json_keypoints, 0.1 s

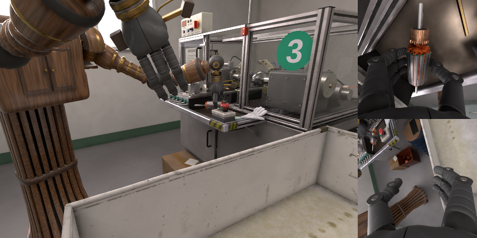R 741 8 1157, -3 60 -80, 69 -57 -45, 67, tips 0 -43 145, 23 42 147, 0 42 147, -23 42 147. L 562 653 945, -8 25 -97, 30 -92 -26, 42, tips 0 31 144, 23 -29 146, 0 -28 146, -23 -27 147. Camera 1012 -331 1198, -56 77 -30, 81 58 -3
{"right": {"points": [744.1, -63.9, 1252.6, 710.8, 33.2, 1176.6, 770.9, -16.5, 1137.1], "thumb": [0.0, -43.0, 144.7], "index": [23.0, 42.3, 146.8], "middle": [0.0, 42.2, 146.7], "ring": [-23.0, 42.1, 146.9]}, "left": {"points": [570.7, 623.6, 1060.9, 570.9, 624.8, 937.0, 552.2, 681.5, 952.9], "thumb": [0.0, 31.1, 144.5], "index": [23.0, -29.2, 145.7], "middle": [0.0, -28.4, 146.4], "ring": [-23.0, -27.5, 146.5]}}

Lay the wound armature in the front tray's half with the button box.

{"right": {"points": [743.0, -65.6, 1252.9, 709.6, 31.7, 1177.0, 769.9, -18.2, 1137.3], "thumb": [0.0, -43.4, 144.7], "index": [23.0, 42.0, 146.1], "middle": [0.0, 42.8, 147.0], "ring": [-23.0, 42.4, 146.7]}, "left": {"points": [570.1, 621.9, 1064.9, 567.9, 630.1, 942.9, 553.8, 673.0, 955.0], "thumb": [0.0, 1.1, 133.1], "index": [23.0, -10.4, 139.9], "middle": [0.0, -10.9, 141.4], "ring": [-23.0, -9.9, 141.6]}}
